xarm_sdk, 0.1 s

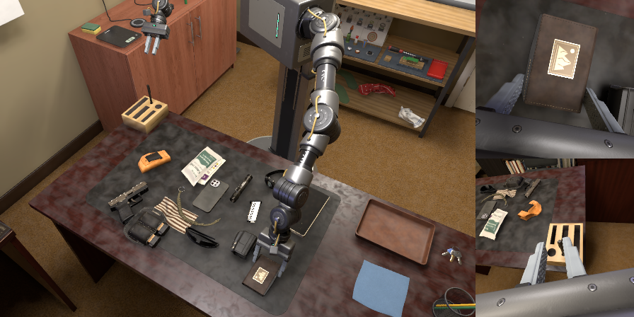R 512 -303 1031, 63 53 -57, 64 -77 0, 24. L 609 672 767, 36 15 -92, 38 -92 0, 84. Base. Camera 1009 1060 1890, -39 -55 -74, -82 57 1
right.set_servo_cartesian([511.8, -303.1, 1030.6, 179.8, -55.1, 40.2])
right.set_gripper_position(187)
left.set_servo_cartesian([608.7, 672.4, 767.0, 180.0, -23.1, 22.5])
left.set_gripper_position(652)
base.move(0.0, 0.0, 0.0)

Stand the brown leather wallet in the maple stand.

left.set_servo_cartesian([608.9, 672.4, 783.8, 179.9, -23.1, 22.5])
left.set_gripper_position(575)
